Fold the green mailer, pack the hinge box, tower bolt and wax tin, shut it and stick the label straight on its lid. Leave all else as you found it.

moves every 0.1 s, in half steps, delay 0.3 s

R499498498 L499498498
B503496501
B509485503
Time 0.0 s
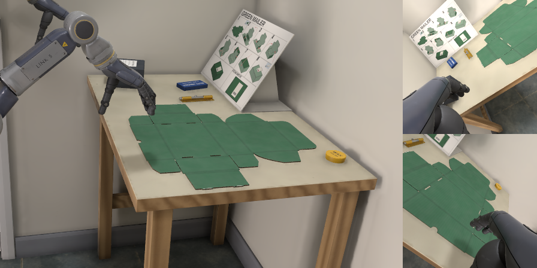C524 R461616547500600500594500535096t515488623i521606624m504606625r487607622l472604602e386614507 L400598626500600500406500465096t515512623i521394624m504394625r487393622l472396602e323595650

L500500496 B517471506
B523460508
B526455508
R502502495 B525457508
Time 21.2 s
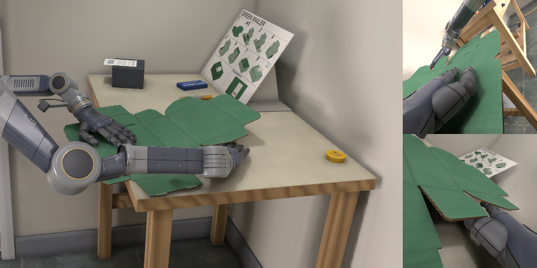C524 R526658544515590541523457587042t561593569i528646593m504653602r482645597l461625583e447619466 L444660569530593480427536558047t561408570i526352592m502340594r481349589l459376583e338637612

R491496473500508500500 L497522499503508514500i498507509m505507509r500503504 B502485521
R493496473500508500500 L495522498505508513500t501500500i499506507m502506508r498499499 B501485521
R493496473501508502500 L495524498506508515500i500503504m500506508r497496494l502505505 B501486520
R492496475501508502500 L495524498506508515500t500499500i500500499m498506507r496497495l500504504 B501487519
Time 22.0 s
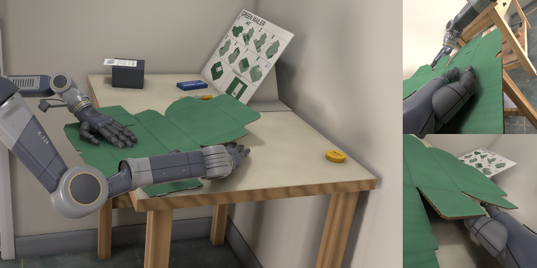C524 R526658544515590541523457587042t561593569i528646593m504653602r482645597l461625583e452625457 L445660569530593479426536557046t561408569i527352591m506341596r480350591l461376584e336636604

L496520501505502513500t505500501i500501501m494506507r506499498l499506507 B501497505
Li500502502m494503504r507498498l500505506
Lt504500501i500501502m496501501r505497495l501504505
Lt504501501i500499499m497500499r502496494l502504506
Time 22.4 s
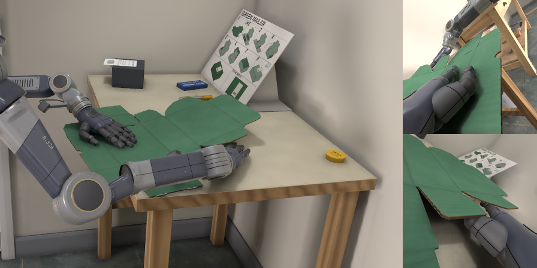C524 R526658544515590541523457587042t561593569i528646593m504653602r482645597l461625583e453627456 L445660569530593480426536557046t565408570i527352591m503342596r483351592l459377584e336635602

hold
hold
Lt494501498i499504505m501501502r496507510l500501500
Lt494500498i499505507l499498497
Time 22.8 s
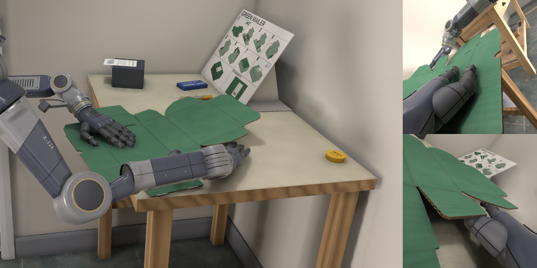C524 R526658544515590541523457587042t561593569i528646593m504653602r482645597l461625583e453627456 L444660569529593480426536557047t566407570i528351590m504341594r487347586l460375583e336635602

Li498507509m501501502l499498497
Lt497500500i498509512m500504506r496509511l500502503
L496518501t497501499m500506508r494510512l500503504
R500498504 L498504501501500502500t497500498m499508510r492510512
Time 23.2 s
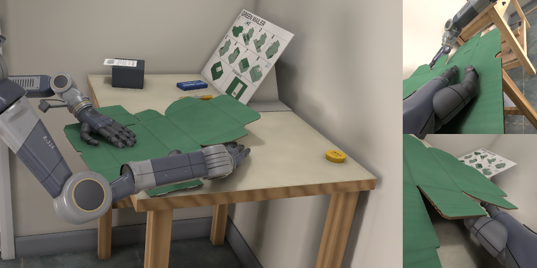C524 R526657544515590541523457587042t561593569i528646593m504653602r482645597l461625583e453627456 L444661569529594480426535557047t561408568i527351590m505339593r484349589l459373579e336635602

R499494513501496497500 L497514503503500507500m499509511r491511512l500503504
R497490519501492497500t500499501i498497505l498500499 L495524504507498517500i500504504m500511512r493511511l501503504
R497494514501494497500t504498502 L495524504i502500500m502511512r495511511l501502502
R499500498500502500500t506497503i497496506 L498500501499500498500i504497495m503511512r497511511l501500500
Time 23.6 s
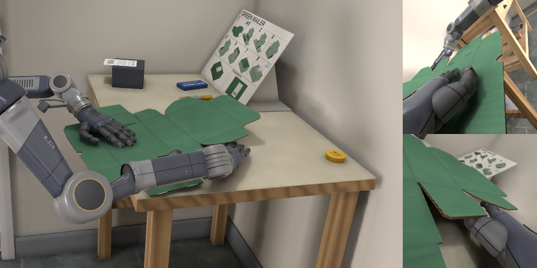C524 R526657546514590542521456587042t561593569i528646593m504653602r482645597l461625583e454626457 L445660569531593478427538557044t558408566i525355595m503343598r480353595l459376584e336636601

Ri498495505l499502497 Li506497495m505511512r499511511l501498497
Rt505499501i500502498 Li503497495m506510510r502509509l500499499
Rt504501499i502503496 Li500498497m506507507r504506506
Rt501503497i503504495l500502497 Li498499498m506505505r505503504l500501502
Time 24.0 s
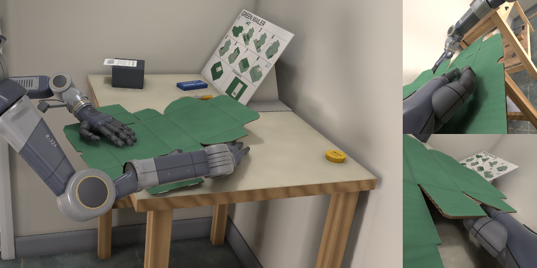C524 R526657547514590542521456587042t566590571i525641600m504653602r482645597l460623585e454626457 L445659569534591477428541556041t558407566i529354594m504348604r480357600l460377585e335637600

R499496503500498500500t498504496i504503495 L496514500504502509500i498499499m504503503r505501501l500501501
R497488525500490496500t493504497i504503495 L491528499507502519500m502502502r504499499
R497478546503480492500t488501499 L487540499511502528500m500502501r501499499l499499498
R497476557503476492500t489497500i500501499 L488538498512504523500i499500500m497505505r499502502l499497496
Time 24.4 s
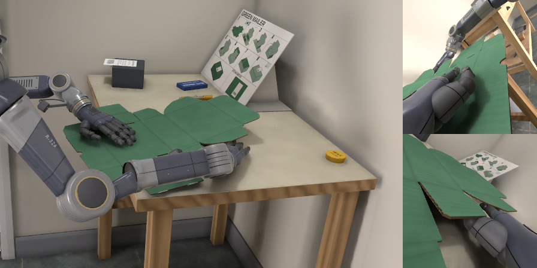C524 R527657547514590542521456587041t568592569i527644596m504653602r482645597l460624584e454626457 L445659569533591477427540555042t558408566i528355595m507347603r484356599l460376585e335636600

R498476559501478493500t496493499i497498503 L492534497509504518500i499501501m495511512r497507508l498497496
R492474551500476494500t499492497i494496506 Lm494509511r496509510l498497496
R484468536500474496500t499492495i497497504 Lt499501501i501505507m496508511r496510512l499497496
R475464519499472498500t498495496 Lt498502502i503509512r498510512
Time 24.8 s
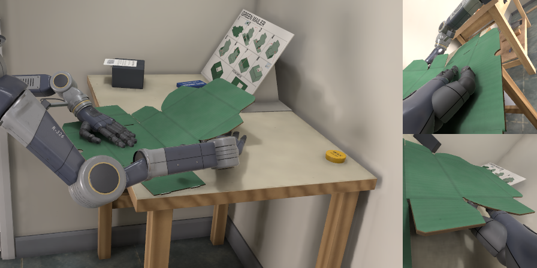C524 R527653557512588546504453588043t555591569i529646593m504653602r482645597l460624585e460621467 L444661570528594480424535556047t558407566i526350589m504341593r482350590l459374581e336635602

R467464503496472501500t498501500i501500500 Lt497503502i505510512m501509511r500510512l501501502
R458468493493472505500t496506505 Lt497503502i507510512m504510513r502510512l502504506
R462478491493478505500t497507505 Lt496502501i508510512m506510513r504510512
Rt497507505 Lt497502500i508510511m507510512r504510512
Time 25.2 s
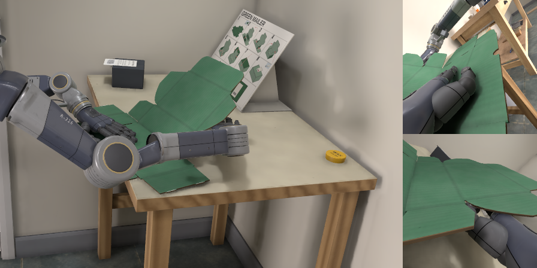C524 R521645561501588547483453587048t552585565i526643597m504653602r482645597l460624584e464614473 L444661570530593480425536556048t555410568i526352591m502341594r480350591l459373579e336636601

R493496499t495506502
Rt494505499
R499500498500500500500t501504496 L500500500500500500500
R500500500t511502493
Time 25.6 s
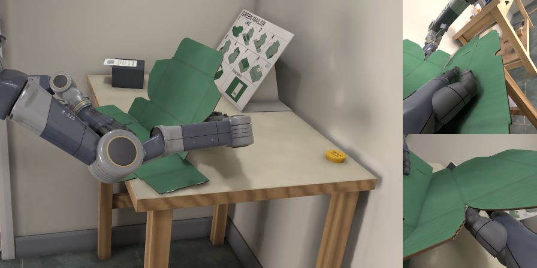C524 R517643561497589546477455586041t548593571i526643597m504653602r482645597l460624584e465612473 L445660570529593479424536555049t553412568i529353592m506342596r484351592l461375583e336635602

Rt521498491 L497506499t500500499i491502502m493504505r495503503l500502502
Rt524494492 Li490499499m489502503r491501501
Rt524490497 Li490497497m489502502r489501500
R497500497t520486505 Li490498497m489504503r491502502
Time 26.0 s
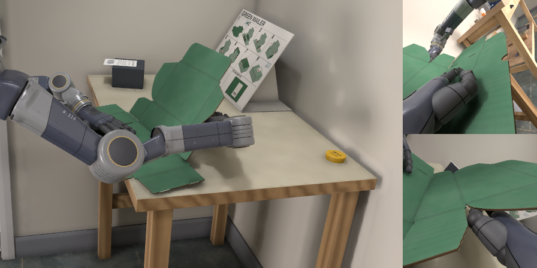C524 R517643561496589546477454586038t558596564i526643597m504653602r482645597l460624584e466612473 L445659570533592477426540554045t552412568i530358598m507346602r484355597l461377585e335637600

R492500497t510489511 L497518503507500512500r495503503
R487498494498496501500t503492512 L494530502511502522500i498500500m495506506r502504505
R475494491493492503500t499495509 L492532501511502522500i506502503m502509509r509504505
R458492487489486504500t501497504 L494532500t499500499i510505507m507510511r511505507
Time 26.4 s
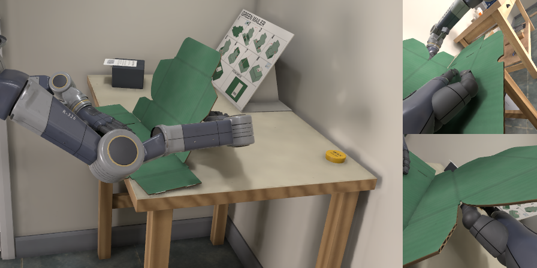C524 R517643560496589546477455586050t576583570i526643597m504653602r482645597l460624584e465612472 L445660569530593479425536556048t552412567i519354593m498344598r475353594l460377585e336636601

R447494480488484507500t504499497 Lt498501499i510507509m511510512r512508509l500502503
R438496475485488510500t504498499 Lt497501498i509508510m511508510r512510511l499504504
R433498473483494517500t503497501 Li509510512m510507509r512510511l497505506
R429500472482498525500e489516468 Lt498501498i506510511m503508509r507510511l496507507
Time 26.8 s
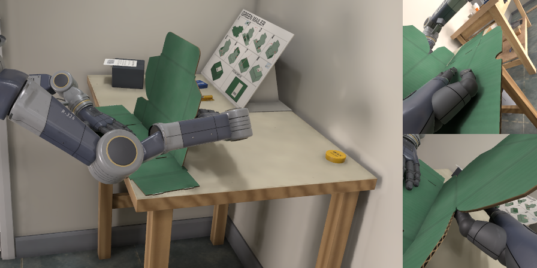C524 R509641558489592539471460587052t573582575i526643597m504653602r482645597l460624584e465612470 L445660570529594480425535556050t552412566i526352591m505342595r481351592l461375583e337635602

R429506472481500529500t502497502e488516470 Lt498501499i501510511m496509511r501510511l495507507
R431512472481500533500t502498501e487518479 Lt499501500i494505507m489510512r493511512l494504503
R437516471481496533500 Li489501502m489510512r490511511l494502500
R443518471481494529500t504497501 Li490497496m489511512r491511511l496500498
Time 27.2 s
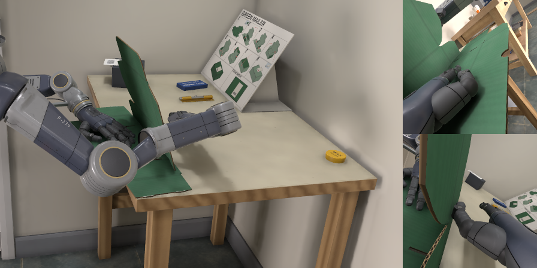C524 R493641551472592526476467591053t573581577i526643597m504653602r482645597l460624584e463616464 L445660570530593479426536556050t548413564i533354593m513343597r489353594l460378586e337635602

R454518475484492519500t505496501 Li490496494m489511512r491511510l500499498
R466518479488492507500t505495501 Li492496494m489511512r492510510l506499499
R478516483494492500500t506494501l500501499 Lt499501500i498497494m489511512r493510510l509499501
R487510490497494497500 Lt499501499i505501501m490511512r494508509l509502504
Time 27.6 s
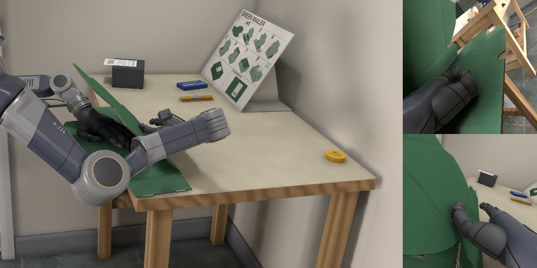C524 R479645544451587511478476594054t576579577i526643597m504653602r482645597l460625583e460620461 L444660569530593480427536558052t548414564i521351590m505342597r481353594l456377584e337636602

Rt505495502 Li508502504m492511512r496508509l508502504
R499506498 Lm494511512r499508510l504503504
Lt499501499i510501501m495511512r500510511l500504505
Rt505495502l500499501 Li510502502m496511512r501510511l495505506
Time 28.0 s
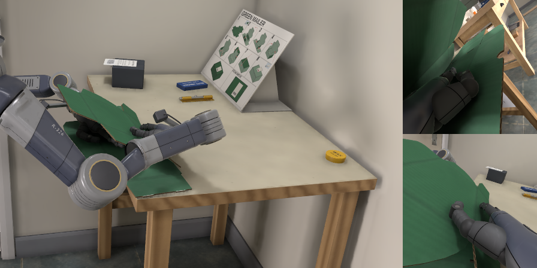C524 R476646542450587507475478594055t577578575i526643597m504653602r482645597l460625582e460620461 L444660569529593480427536558053t547415564i523352591m503342596r480352593l465376584e337635602

Li510504504m497511512r501510512l492506505
Rl500499501
R503502503l500498502 Li491507509m501509511r501506507l494498496
R507500506504502499500 Li489509511m501508510r500504504l495499497
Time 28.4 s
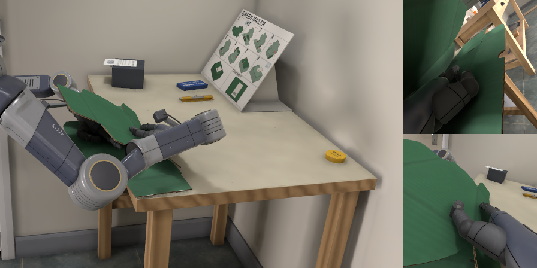C524 R476646542450587507475478595055t578579575i526643597m504653602r482645597l460624583e460620461 L444660569530593480427536558053t546415563i532352591m504342596r482352594l463377585e337635602

R518494512507506497500l500499501 Li489509511m500509511r499502502
R533488519512508493500 Li489509510m498511512r498506507l500501501
R550484528518508480500t501498501e511484506 Li489509510m497510512r498510512l504502504
R562482531522508468500t503496501 Li489509510m496511512l507502504
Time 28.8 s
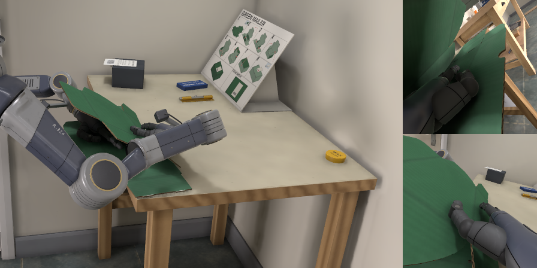C524 R478645544450586510478476595058t582576575i526643597m504653602r482645597l460622585e460620461 L444661569529593480426536557054t546415563i530352591m506341595r483351592l457376582e337636602

R571484532522504463500t504495500 Li490510510m496511512r498510512l509502504
R577490532522500463500t505494500 Li492509510m496511512r498510512l508503505
R580502528519502467500t504494500 Li496509510r499510511l505504505
R576516523516506474500t504495499 Li499507508m497509510r499507508l500504505
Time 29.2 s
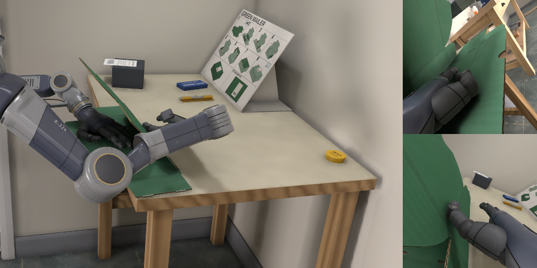C524 R491642551469592525476467591061t584572576i526643597m504653602r482645597l460623585e463617464 L444660569529593480427536558053t546416563i524353592m504343596r482352594l462376584e337635602

R569530516513512484500t504495499 Li502507509m497508510r499502503l495501501
R561542506510520494500t504495499 Li505506508m497507509r499497496l491499497
R556544484508524499500t504495498e495510493 Li506506508m497507509r499496494l491498496
R552540458506524500500e492514475 Li507510511m496510512r499496494l491499496
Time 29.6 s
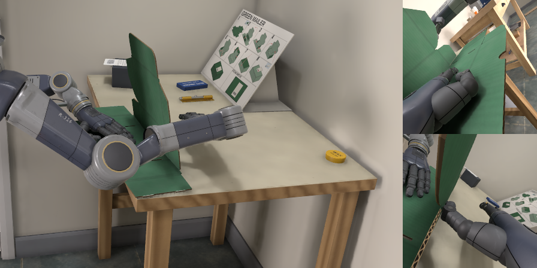C524 R509645556488592537473461588067t589566575i526643597m504653602r482645597l460623585e465614470 L444660569530593480427536558052t546416563i525354593m504343597r482353595l464377586e337635602

R548530427504522500500e488516460 Li507510511m495510512r498497494l492499496
R541518404503518501500 Li505509511m493510512l497498496
R526506388498512501500 Li503510511m490511512r500501502l502497496
R511494382493504499500 Li501510511m489511512r501502503l508496495
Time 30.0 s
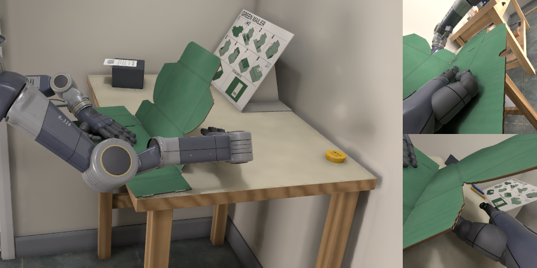C524 R521653548495590543489457590072t593561573i526643597m504653602r482645597l460623585e463616466 L444661569529594479426535557054t546416563i529352591m507341595r481349589l455375582e337635602

R493482380487494499500 Li500509512r502502504l508496495
R477476382482486499500e490486433 L496522501i499509511m489511512r503505506l505499499
R463472392478476498500e494476438 L496516501
R456468406475468497500e500470452 L496508501
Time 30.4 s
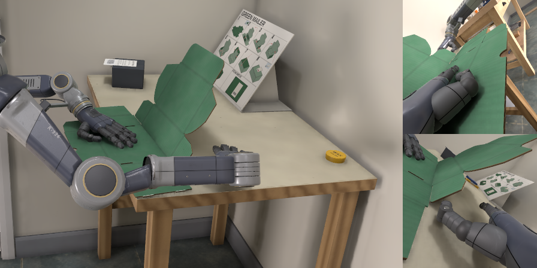C524 R523652522497592539492461592072t593561573i526643597m504653602r482645597l460623585e459618452 L444661569528594479426535557054t546416563i528352590m506341594r481349590l461373580e337635602

R445474432481464497500e497482465 L496500501i498506507m503507509r501498497l497500500
R431486461491462499500e488500475 L497492503i497508509m507506508r501496494
R423498503499470503500e482518488 L495482509507500512500i496509509m510505507r502496494
R425504545501480502500 L491470514506500510500i495509509m509507507r500497495l499501501
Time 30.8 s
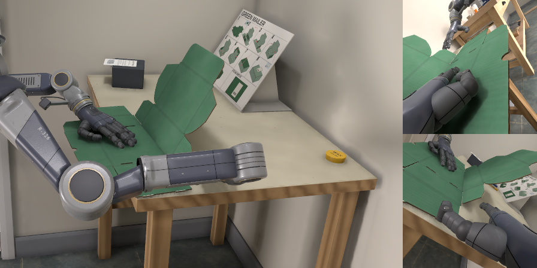C524 R512646499493597523468476592072t593561573i526643597m504653602r482645597l460623585e457614440 L444658569526595481425532557051t546416563i528355595m502344599r482353595l461375582e338634604

R444506548501488502500 L490472513i496506506m505507507r499499499l500501501
R474502526 L492486507i500498499m497500500r499500500l500501502
L496496501i503494494m494496496r499500501l501502502
Li503494493m494495495r500502503
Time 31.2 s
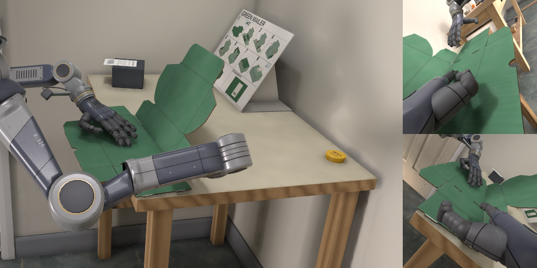C524 R499647506489597522456476586072t593561573i526643597m504653602r482645597l460623585e453619439 L443653572521596483423527558042t546416563i523364604m511352608r482351593l460375583e340631608

Li502496495r500502503l500499499
Lr500501501
Ll499497496
R496500501 L496500501m500500499r500499499
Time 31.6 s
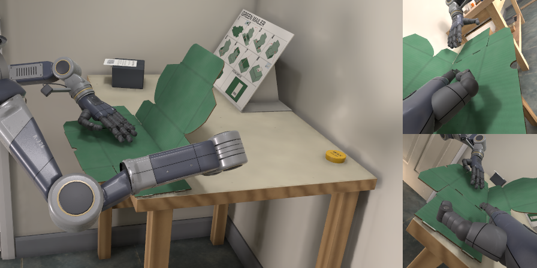C524 R499647506489597522456476586072t593561573i526643597m504653602r482645597l460623585e453619440 L443653572521596483423526558048t546416563i526358598m505347603r482353595l461378587e340630609

R496502501 L497500503r500497496
Lr500497496l500502502
L498500501r500499499
hold
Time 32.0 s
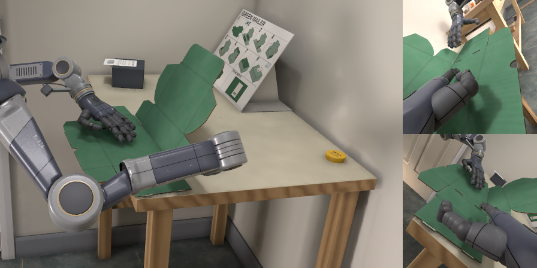C524 R498647506489597522456476586072t593561573i526643597m504653602r482645597l460623585e453620440 L443653572521596483423526558049t546416563i526357597m505347602r482353595l460376583e340630609

R491500510 L494498507
R468504549 L480490536503500501500e486484514
R446510591500498500500 L467482567504500505500
R435512608502496499500e495524536 L461480585505500507500
R436514605e497520536 L458484590505500507500
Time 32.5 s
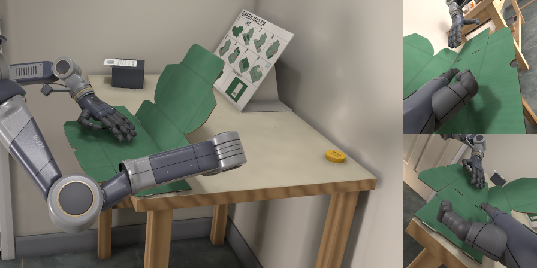C524 R497648508489597522456475587072t593561573i526643597m504653602r482645597l460623585e452621441 L442653574520597484423526558049t546416563i526357597m505347602r482353595l460378585e338629610

R445516589503498501500e497518536 L456484589505502507500
R458522568e497516531 L458484588505502507500
R475528540 L464484594506504509500
R489534515 L470486596506508510500
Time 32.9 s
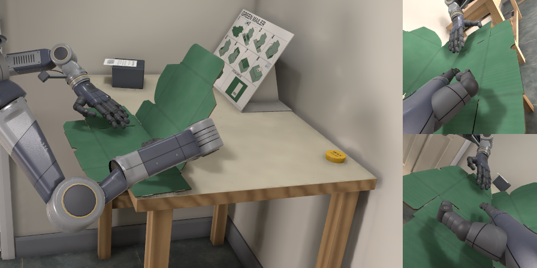C524 R484651531488597522454475585072t593561573i526643597m504653602r482645597l460623585e452626449 L433649593516598487422520559049t546416563i526357597m505347602r482353595l460378585e332623614

R496536501 L477486598509510512500e517448536
R499534498t501500499i501500500m500499502 L481486592509512512500e523446536
R499534498t501499500m500496505l500499501 L486488572508510510500e524460527
R499532498t502498501i501496504r501497505l499498503 L491494549505506507500e517474517
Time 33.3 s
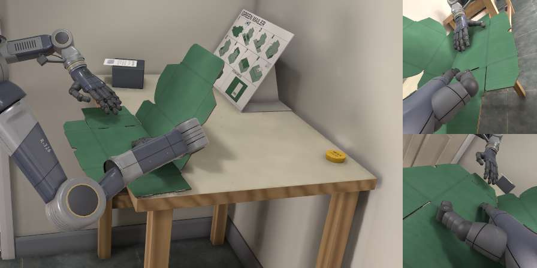C524 R479657539488596523454473585073t593562572i526644596m504655600r482645597l460623585e450629452 L426646614509599491424513564049t546416563i526357597m505347602r482353595l460378585e332614620

Rt502498501i501494506m500493509l499496505 L496496523
Ri501492509m500492510r500495507l499494507
Rt501497502i501491510m499490511r499492509l498494506
Ri501493509m499490511r498495506l497495505
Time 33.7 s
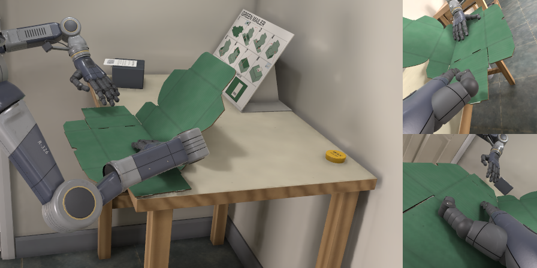C524 R479659540485595527455469584071t594566566i527646593m505657597r483648594l461625583e449630452 L423643629503600495428506569049t546416563i526357597m505347602r482353595l460378585e335608624

hold
hold
L504500499
hold
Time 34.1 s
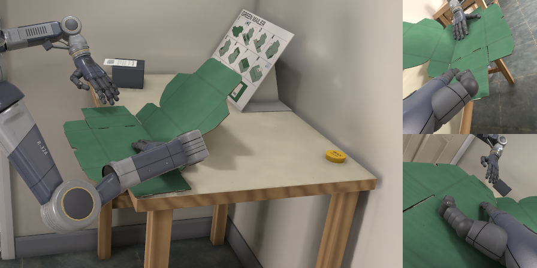C524 R479658540485595529455468583070t594565566i527645596m504655599r482646596l460623585e449630452 L423643629503600495427505569049t546416563i526357597m505347602r482353595l460378585e335608624

hold
L504500500
L519502510502504499500
L539504521501506497500
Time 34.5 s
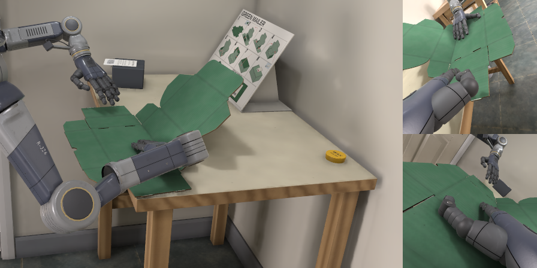C524 R479658540485595529455468583070t594565566i527645596m504655599r482646596l459623585e448630452 L423644629503600495427505569049t546416563i526357597m505347602r482353595l460378585e336608624

L563504535499506496500
L584504544
L591504539503492503500e594460503
L587502528507482506500e581462498
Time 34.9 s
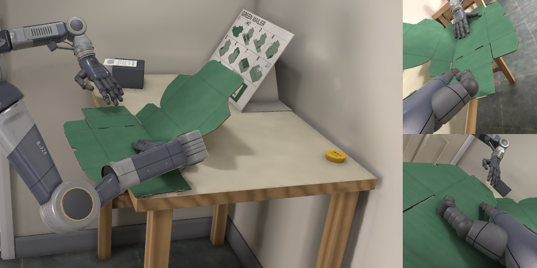C524 R479658540485595529455468583070t594565566i527645596m504655599r482646596l459623585e449630452 L429644632504600495430506571049t546416563i526357597m505347602r482353595l460378585e345605626

L579498516509482505500e574470490
L576498502508488503500e571474484
L565500480505500502500e565480480
L551502460503512501500e555488480
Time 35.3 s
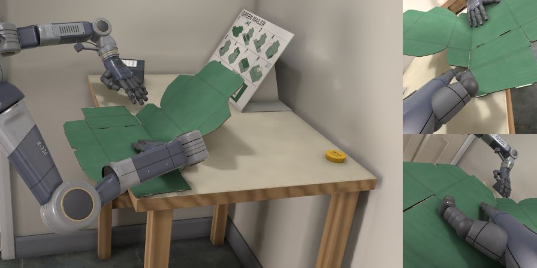C524 R479658540485595529455468583070t594565566i527645596m504655599r482646596l459623585e448630452 L448645640502600497424503565049t546416563i526357597m505347602r482353595l460378585e365598625

L526502457502520499500
L500500461500522500500
L474498467500522500500
L459496473500520500500i502500500
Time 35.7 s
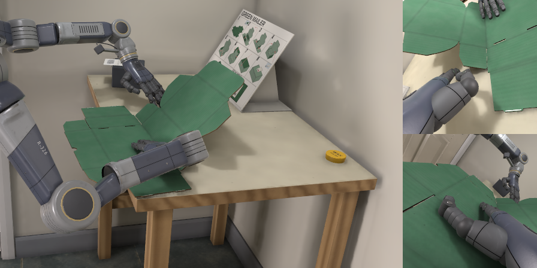C524 R479658540485595529455468583070t594565566i527645596m504655599r482646596l459623585e448630452 L461645633500600501428500570049t546416563i526357597m505347602r482353595l460378585e376595621

L452494472500514500500i504500500
L453490469500508500500i505501502
L458490465497504503500i504502502e455510511
L463490457494498507500i503501502
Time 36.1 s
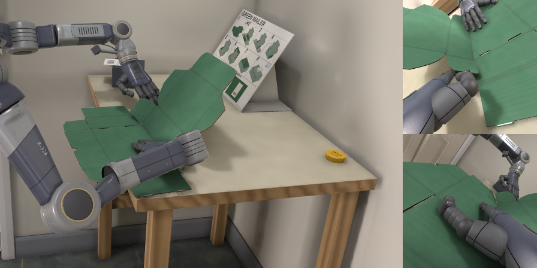C524 R479658540486595529455468583070t594565566i527645596m504655600r482646596l460623585e448630452 L454644627500600501439500579049t546416563i527357597m505347602r482353595l460378585e369598623

L470490445490490513500i502499499
L477492436487486516500i500496495
L489498434483482517500i498496495
L499502432481480518500i498496495m502500501
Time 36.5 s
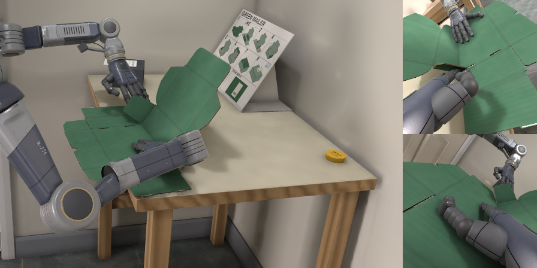C524 R479658540486595529455468583070t594565566i527645596m504655600r482646596l460623585e448630452 L445642617495600497437500577048t546416563i529358599m504347602r482353595l460378585e360601625

L512506437483484516500m502501503e512508493
L520508447486488512500i500498497m503502503
L516506465491490510500m502500500
L512504480494494507500i499502502m500498498r499498497
